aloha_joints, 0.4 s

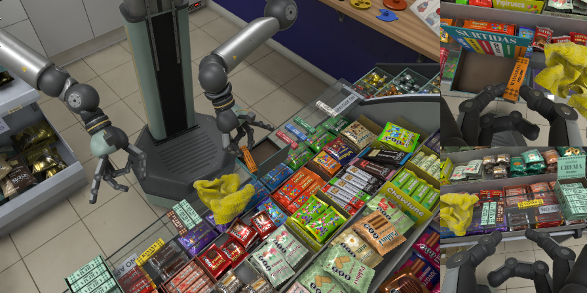R joints -27 65 -24 120 12 -29 144, 458 -331 118, 77 11 -63, 14 -99 0, 33, tips 0 -26 145, 23 104 128, 0 25 147, -23 -22 97. L joints 29 10 -86 90 60 -86 128, 490 -8 67, 54 14 -83, 24 -97 -1, 15, tips 0 16 141, 23 -104 128, 0 -17 147, -23 22 98. Torso joints 798. Base. Camera 935 -373 845, -51 32 -80, 51 86 2
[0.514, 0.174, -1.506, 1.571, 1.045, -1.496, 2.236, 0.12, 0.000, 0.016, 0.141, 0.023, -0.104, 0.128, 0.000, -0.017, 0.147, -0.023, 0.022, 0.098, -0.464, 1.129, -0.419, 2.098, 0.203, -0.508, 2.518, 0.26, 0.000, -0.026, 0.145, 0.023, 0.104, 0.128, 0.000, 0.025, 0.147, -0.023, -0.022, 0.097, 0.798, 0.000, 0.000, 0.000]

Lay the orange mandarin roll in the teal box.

[0.686, 0.070, -1.790, 1.404, 1.156, -1.661, 2.372, 0.01, 0.000, 0.011, 0.138, 0.023, -0.104, 0.128, 0.000, -0.006, 0.144, -0.023, 0.022, 0.098, -0.464, 1.129, -0.419, 2.098, 0.203, -0.508, 2.518, 0.26, 0.000, -0.026, 0.145, 0.023, 0.103, 0.128, 0.000, 0.024, 0.147, -0.023, -0.022, 0.097, 0.798, 0.000, 0.000, 0.000]
